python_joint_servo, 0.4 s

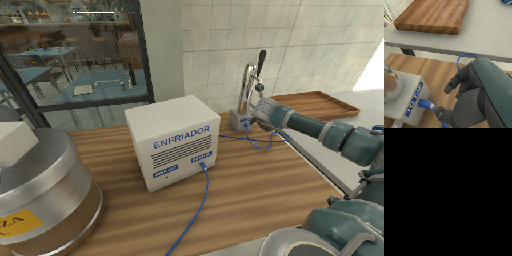R joints 89 108 -95 99 -137 69 -41, 357 -713 102, 61 -25 -75, -51 -85 -13, 14, tips 15 27 124, 15 67 126, 6 44 74, -10 40 66, -21 39 59. Torso joints 587. Base. Head -44 36. Camera 113 -67 524, 58 -56 -59, -70 -72 0
arm.servo_j([1.551, 1.892, -1.650, 1.731, -2.384, 1.207, -0.708])
arm.gripper.move(0.014)
arm.move_thumb(0.015, 0.027, 0.124)
arm.move_index(0.015, 0.067, 0.126)
arm.move_middle(0.006, 0.044, 0.074)
arm.move_ring(-0.010, 0.040, 0.066)
arm.move_little(-0.021, 0.039, 0.059)
torso.move(0.587)
base.move(0.000, 0.000, 0.000)
head.move(-0.770, 0.623)

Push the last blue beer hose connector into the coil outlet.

arm.servo_j([1.551, 1.907, -1.640, 1.776, -2.392, 1.209, -0.693])
arm.move_thumb(0.015, 0.026, 0.125)
arm.move_index(0.015, 0.067, 0.125)
arm.move_middle(0.006, 0.044, 0.073)
